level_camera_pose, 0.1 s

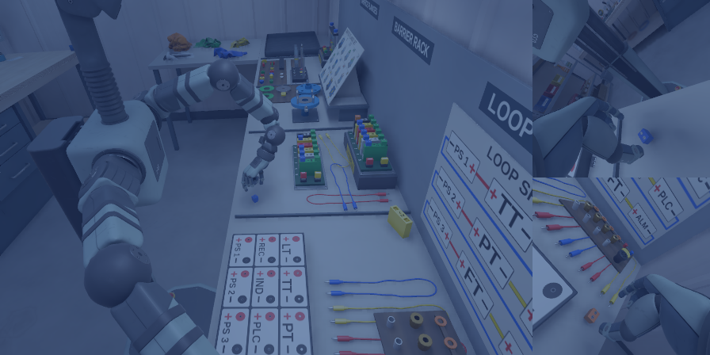R 51 707 153, 0 100 0, 100 0 -1, 33, tips 12 8 104, 13 70 105, 5 36 63, -8 34 55. L -94 719 934, -1 100 0, 83 0 56, 33, tips 12 -8 104, 13 -71 105, 5 -37 62, -8 -34 55. Base. Camera 796, -4 59 80, 100 7 0
R513677288500600500600500499033t500500500i500500500m500500500r500500500 L476680483499600500583500556033t500500500i500500500m500500500r500500500 B500500500

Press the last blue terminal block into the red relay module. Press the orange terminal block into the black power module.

R513679287500600500600500499033t500501500i500501500 L476680484499600500583500556033m500500499
